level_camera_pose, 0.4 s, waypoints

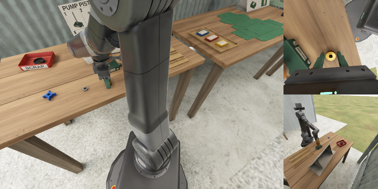R -168 470 456, 0 100 -1, 17 -1 -99, 42. Base. Head 11 51. Camera 1303, 0 78 63, 100 0 0
R458618364500600499517499401042 B500500500 E500500

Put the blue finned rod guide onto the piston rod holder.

R453608361499600500507500400072
